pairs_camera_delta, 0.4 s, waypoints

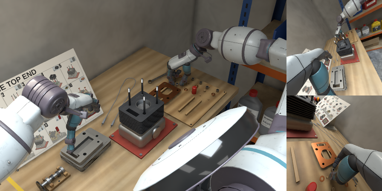R 158 -62 1522, 0 76 65, -100 -5 6, 7, tips 22 38 153, 24 78 155, 9 54 93. L -186 104 1025, 1 76 65, -28 62 -73, 119, tips 21 31 142, 30 -147 143, 6 -148 143. Base. Camera 1786, -1 -76 -65

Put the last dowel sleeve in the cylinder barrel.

R: position x=+0 y=+0 z=+0 rotation rx=-0.1 ry=+0.3 rz=-0.4 grip=-6 thumb thumb_x=+0 thumb_y=+4 thumb_z=+0 index index_x=+1 index_y=-5 index_z=+0 middle middle_x=+0 middle_y=+0 middle_z=+0 | L: position x=+0 y=+0 z=+0 index index_x=+0 index_y=+0 index_z=+0 middle middle_x=+0 middle_y=+0 middle_z=+0 | base forward=+0 left=+0 turn_left=+0.0
